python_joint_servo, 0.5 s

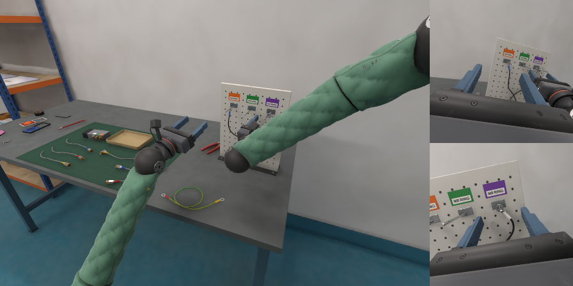R joints 117 2 -138 100 -160 104 134, 897 27 239, 90 -34 27, -36 -93 0, 75. L joints 18 23 -2 125 -145 33 0, 795 267 250, 90 -36 25, -37 -93 0, 75. Torso joints 548. Camera 150 26 553, 84 22 -49, 25 -97 0
right.servo_j([2.038, 0.041, -2.408, 1.742, -2.792, 1.819, 2.345])
right.gripper.move(0.075)
left.servo_j([0.313, 0.399, -0.036, 2.176, -2.537, 0.570, -0.006])
left.gripper.move(0.075)
torso.move(0.548)

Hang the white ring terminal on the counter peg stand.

right.servo_j([2.121, 0.015, -2.374, 1.929, -2.688, 1.888, 2.392])
left.servo_j([0.314, 0.399, -0.036, 2.177, -2.538, 0.571, -0.006])
